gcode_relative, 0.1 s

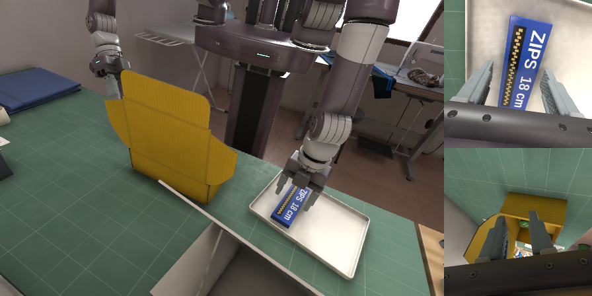R 470 -229 901, 34 53 -78, -92 0 -40, 32. L 436 311 792, -1 -1 -100, 16 99 -1, 70. Base. Camera 887 267 1233, -73 -29 -62, -45 89 12

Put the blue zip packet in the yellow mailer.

T2 G91 G1 X-0.7 Y-0.3 Z-1.1 A0.0 B0.0 C0.0 S45.8
